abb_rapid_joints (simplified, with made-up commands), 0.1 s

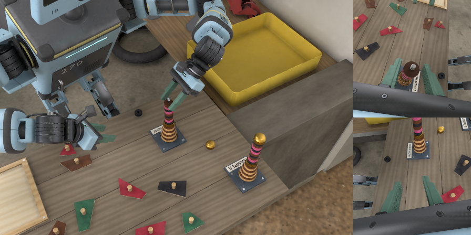R joints 143 56 -105 108 -45 57 -50, 487 -148 187, 0 70 -71, 100 0 0, 41. L joints 135 38 -94 90 136 -67 125, 531 68 207, -13 -68 -72, -98 19 0, 41. Torso joints 356. Base. Camera 1081 -412 1033, -46 43 -78, 67 74 1
T_ROB_R: MoveAbsJ [142.9,56.3,-105.1,108.4,-44.8,56.9,-49.8], v10, fine, tool0;
T_ROB_R: g_MoveTo 41.3;
T_ROB_L: MoveAbsJ [134.7,37.7,-93.8,89.6,135.7,-66.8,125.1], v10, fine, tool0;
T_ROB_L: g_MoveTo 41.3;
Set_torso [355.6];
Set_base [0.0,0.0,0.0];

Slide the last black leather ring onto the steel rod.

T_ROB_L: MoveAbsJ [134.7,37.8,-93.7,89.5,135.8,-66.9,125.1], v10, fine, tool0;
